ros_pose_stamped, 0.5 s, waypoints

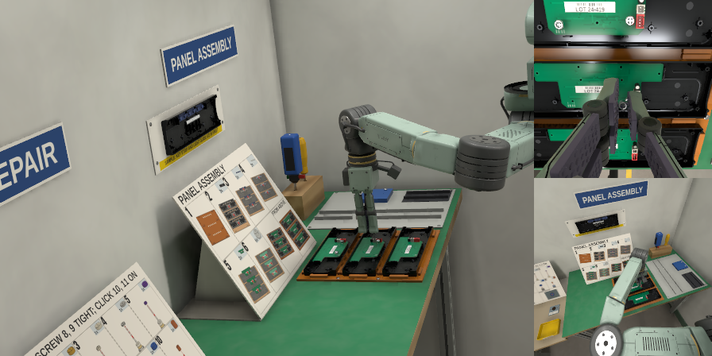R 582 171 63, 1 -1 -100, 13 -99 1, 8. Base. Camera -59 1842 694, 45 -85 -27, -89 -44 -13
pose: {position: {x: 0.5824, y: 0.1715, z: 0.0632}, orientation: {x: 0.998, y: 0.064, z: 0.003, w: 0.004}}
gripper: {position: 0.0081}
base: {forward: 0.0000, left: 0.0000, turn_left: 0.000}

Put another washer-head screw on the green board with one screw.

pose: {position: {x: 0.5603, y: 0.2310, z: 0.0415}, orientation: {x: 0.998, y: 0.064, z: 0.001, w: 0.001}}
gripper: {position: 0.0055}
base: {forward: 0.0001, left: 0.0000, turn_left: 0.000}
